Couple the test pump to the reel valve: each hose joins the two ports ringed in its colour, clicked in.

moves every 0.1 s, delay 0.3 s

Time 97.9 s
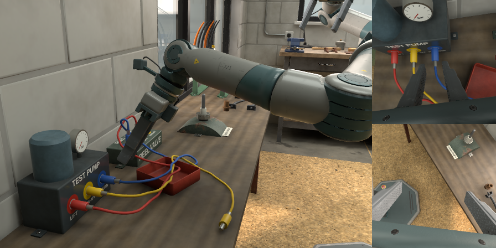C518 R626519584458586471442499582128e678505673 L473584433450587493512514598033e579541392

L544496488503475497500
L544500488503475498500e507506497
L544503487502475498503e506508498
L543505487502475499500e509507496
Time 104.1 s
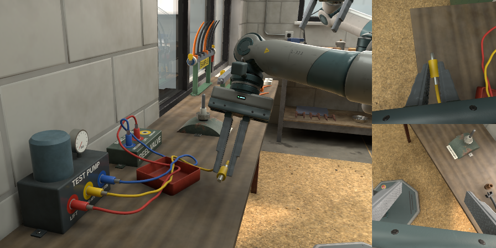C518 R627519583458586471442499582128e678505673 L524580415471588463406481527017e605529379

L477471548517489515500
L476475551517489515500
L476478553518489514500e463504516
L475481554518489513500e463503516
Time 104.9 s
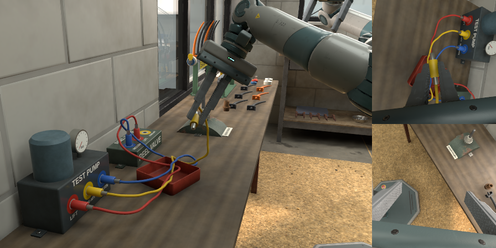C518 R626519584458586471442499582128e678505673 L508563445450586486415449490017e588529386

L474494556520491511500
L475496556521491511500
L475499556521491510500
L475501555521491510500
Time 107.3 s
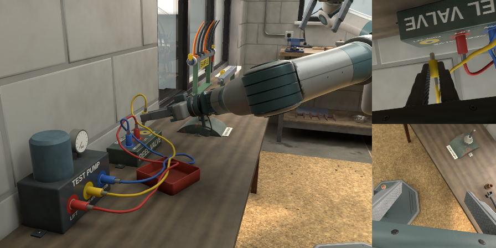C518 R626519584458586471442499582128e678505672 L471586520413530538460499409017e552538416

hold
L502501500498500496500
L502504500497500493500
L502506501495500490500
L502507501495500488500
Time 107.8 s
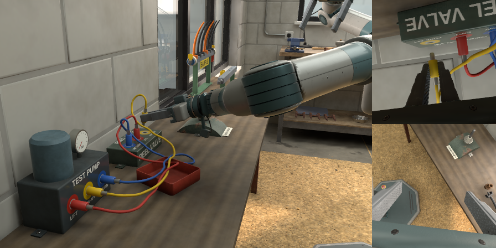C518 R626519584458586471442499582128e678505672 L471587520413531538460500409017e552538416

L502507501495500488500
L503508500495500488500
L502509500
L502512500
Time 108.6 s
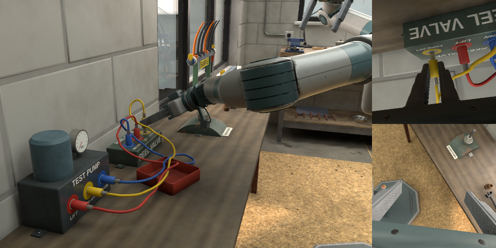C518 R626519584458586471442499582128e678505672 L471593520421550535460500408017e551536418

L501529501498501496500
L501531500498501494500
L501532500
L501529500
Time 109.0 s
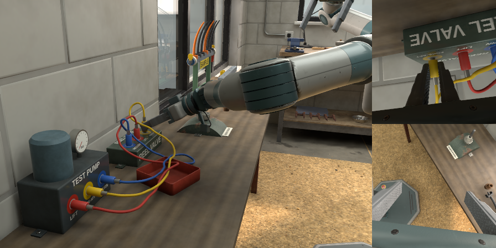C518 R627519583458586471442499582128e678505672 L471595520420548535460500408017e550537419

L502519500498500495500
L502512500498500496500
L502504500499500497500
L502497500
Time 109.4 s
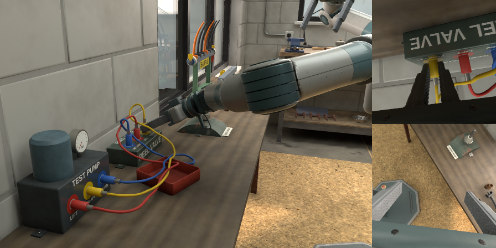C518 R627519583458586471442499582128e677505672 L471596520420548535460500408017e550538419

L502496501
hold
L502496501
L502496501500500500500
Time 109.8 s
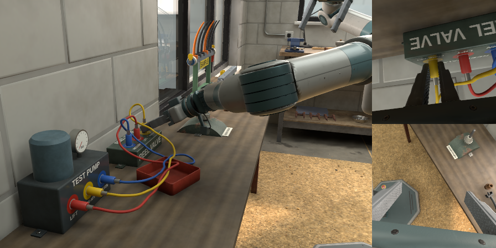C518 R626519584458586471442499582128e678505672 L471596520421550535460500409017e550538418

hold
hold
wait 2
L502496500500500500516
hold
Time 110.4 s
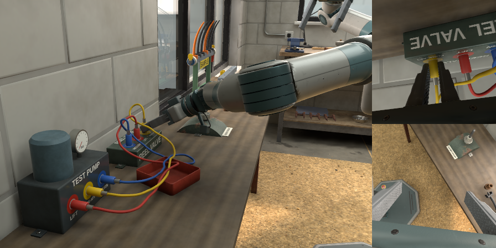C518 R626519583458586471442499582128e678505672 L471596520421550535460500409017e550537418

hold
hold
L504501499
L508497497
L516491494
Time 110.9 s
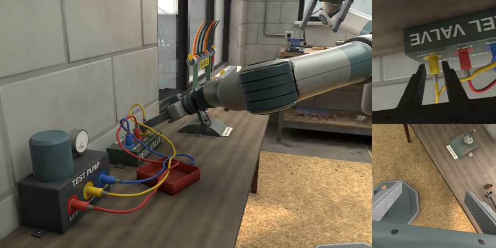C518 R627519584458586471442499582128e678505673 L472594520421550535460500409033e550537418

L524484490500500499500
L530477488498500497500
L531471487496499494500
L529465488493499490510
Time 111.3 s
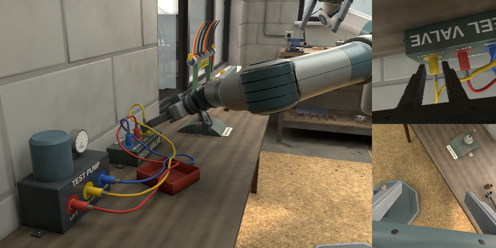C518 R626519584458586471442499582128e678505672 L473594519421550535460500409033e551537417

L527461489491498486500
L526458491489498483527
Re490503497 L526456492488499482500e489485513
L526457493488499481525
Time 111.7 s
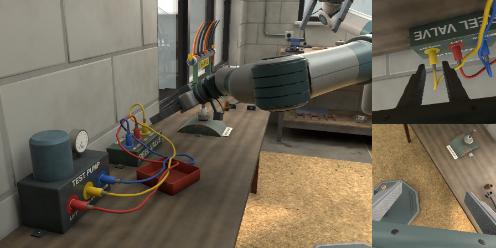C518 R627519583458586471442499582128e678505672 L483584515424557532461498408043e555532411

L525458494488499482500
L523465495490499484508
L518473497492499487500
L512483498494499491500
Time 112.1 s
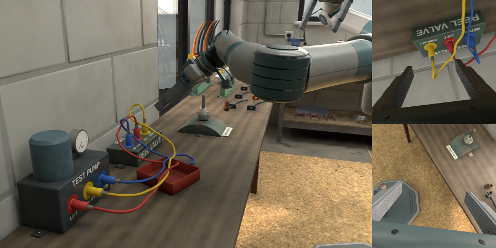C518 R626519584458586471442499582128e678505672 L490570512436574522462494408094e552527415

L507491499
hold
hold
hold
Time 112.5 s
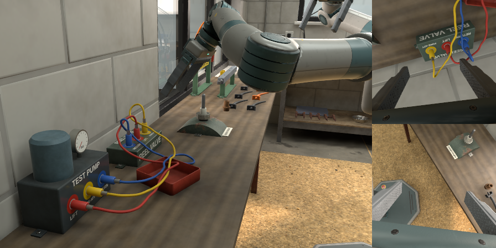C518 R626519584458586471442499582128e678505672 L495562510447584514462492408102e549524420

hold
hold
hold
hold
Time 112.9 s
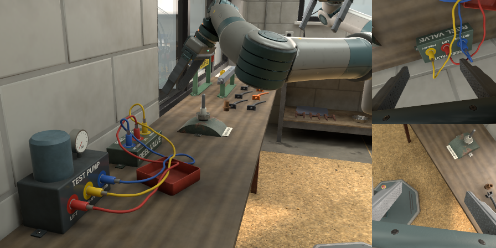C518 R626519583458586471442499582128e678505672 L496562510448584513462491408102e548524420

hold
hold
hold
hold
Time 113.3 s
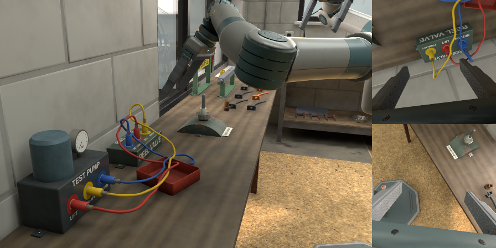C518 R626519584458586471442499582128e678505672 L496562510448584513462491408102e548524421

hold
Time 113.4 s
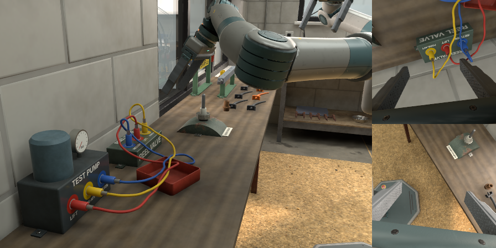C518 R626519584458586471442499582128e678505672 L496562510448584513462491408102e548524421

hold
hold
hold
hold
hold
hold
hold
hold
hold
L502499501
done
